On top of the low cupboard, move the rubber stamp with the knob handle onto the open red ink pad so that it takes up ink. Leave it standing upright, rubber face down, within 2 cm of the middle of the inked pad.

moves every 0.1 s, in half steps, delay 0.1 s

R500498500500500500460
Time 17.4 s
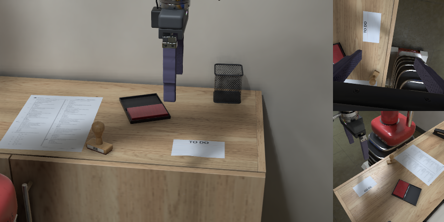C527 R505624522500600500488500401128

R486502504500500500460
R465508513500500500460
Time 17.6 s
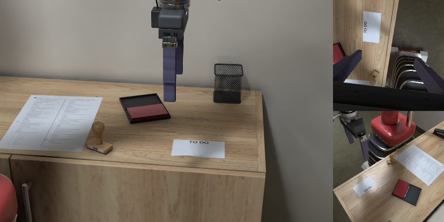C527 R505624522500600500488500401128

R441516524
R424522532500500500460
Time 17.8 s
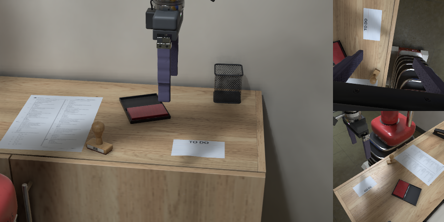C527 R501625523500600500488500401117

R414528535500500500460
R410532536500500500466
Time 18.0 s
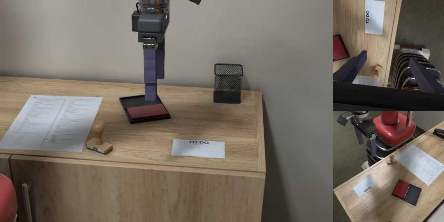C527 R493628527500600499488499401099

R408538535
R411542534502500501500
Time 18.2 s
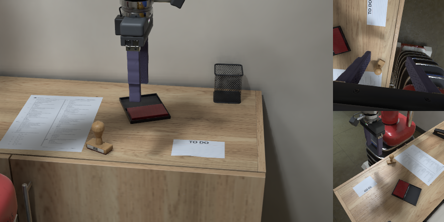C527 R484632530500600499488499401081

R415546533
R419550532
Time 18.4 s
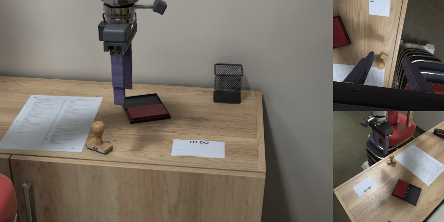C527 R475636534501600500488500401070

R427548528
R441544524
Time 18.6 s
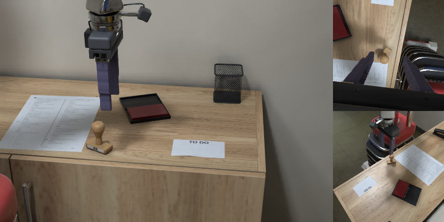C527 R467642537501600500488500401070

R462528516
R481514507
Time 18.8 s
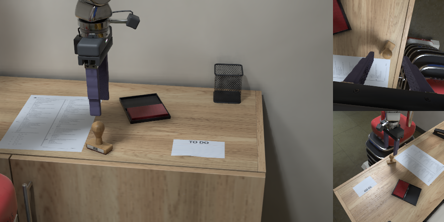C527 R462646539501600500488500401070

hold
hold
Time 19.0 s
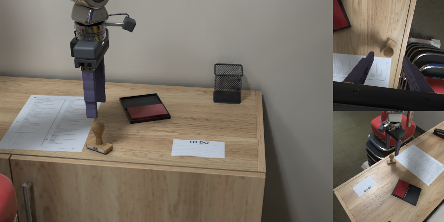C527 R461647540500600500488500401070

hold
hold
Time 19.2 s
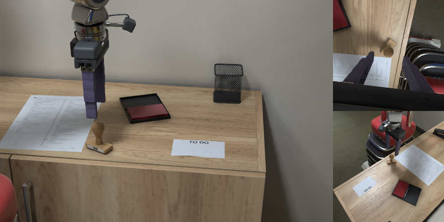C527 R461647540500600500488500401070

R500496500
hold
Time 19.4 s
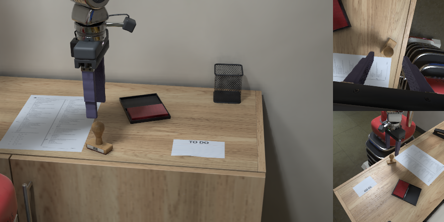C527 R461647540500600500488500401070

R500496500
hold
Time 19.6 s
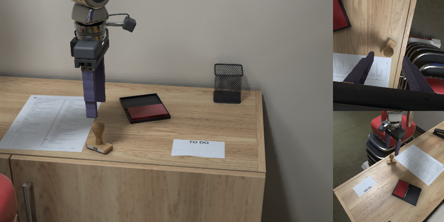C527 R461647540500600500488500401070

hold
R500500500
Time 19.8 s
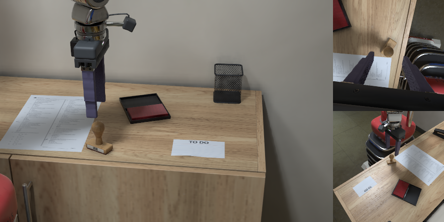C527 R461647540500600500488500401070

R500516500
R500538500
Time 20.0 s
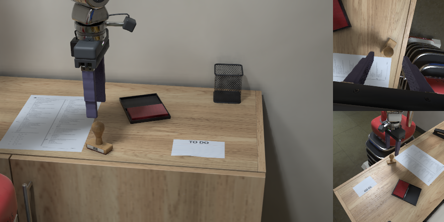C527 R461647540500600500488500401070

R500554500
R502560501
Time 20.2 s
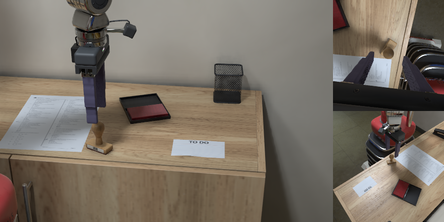C527 R461652540500600500488500401070

R500558500
R500550500
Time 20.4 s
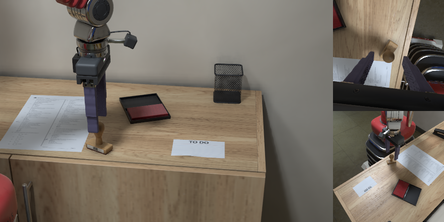C527 R461658540500600500488500401070

R500538500
R500528500
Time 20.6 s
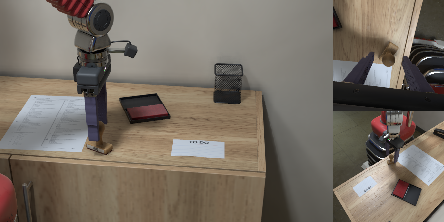C527 R461663540500600500488500401070

R500516500
R500504500
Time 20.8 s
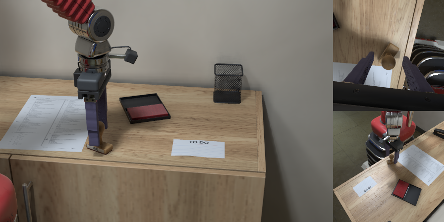C527 R461666540500600500488500401070

hold
hold
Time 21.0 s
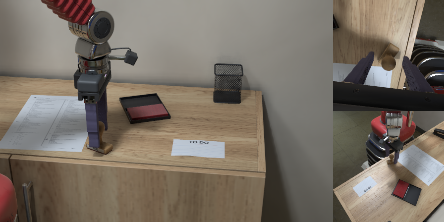C527 R461666540500600500488500401070

R500498500500500500460
R500498500500500500460
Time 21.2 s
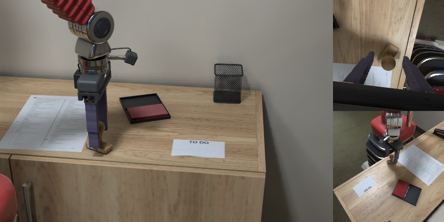C527 R461666540500600500488500401070

R500498500500500500460
hold
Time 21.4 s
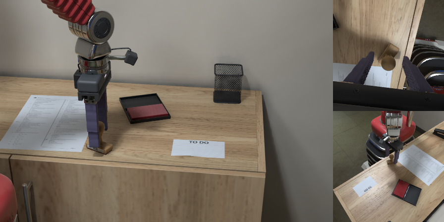C527 R461666540500600500488500401070

R500498500500500500460
R500498500500500500460
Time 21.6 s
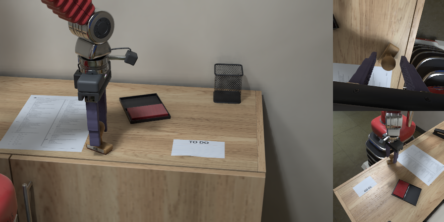C527 R461666540500600500488500401054

R498498499500500500460
R498498499500500500460
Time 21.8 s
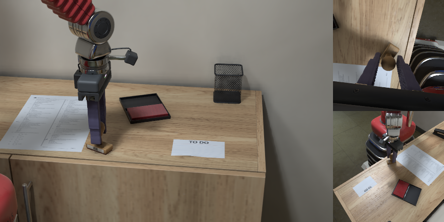C527 R461666540500600500488500401036

hold
hold
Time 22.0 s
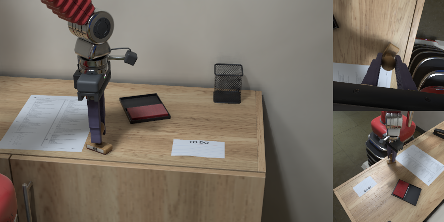C527 R461666540500600500488500401030

R502482501500498500500
R501458502500492500500
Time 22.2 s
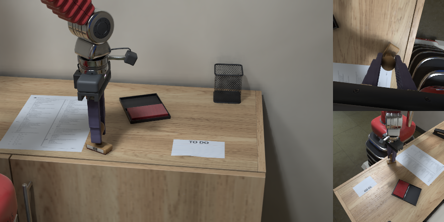C527 R461666540500600500488500401030

R513440520500480500500
R528440548500466500500
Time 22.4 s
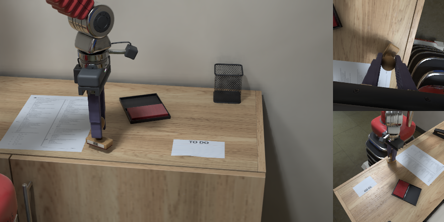C527 R461661540500600500491500400030

R545458574500456500500
R555480589500452500500
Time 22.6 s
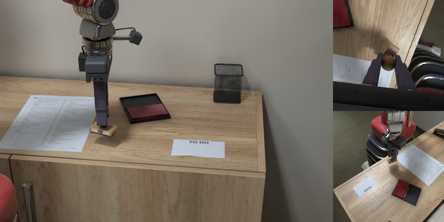C527 R465656546500600500504500400030

R559496597500450500500
R560502599500450500500
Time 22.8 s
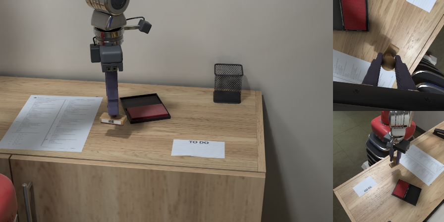C527 R470655555500600500521500402030

R558502599502450499500
R559502597502452499500
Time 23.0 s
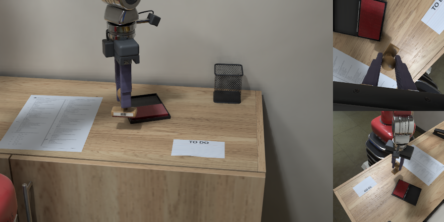C527 R476655565499600499538500408030

R553500589502458499500
R545500574501464498500
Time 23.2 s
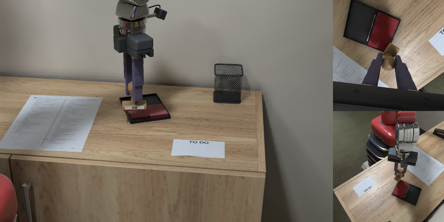C527 R482655574499600500553500415030

R531500551501474498500
R515500525
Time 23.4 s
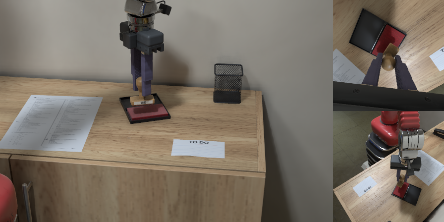C527 R486656581500600499563500422030

R504498507
hold
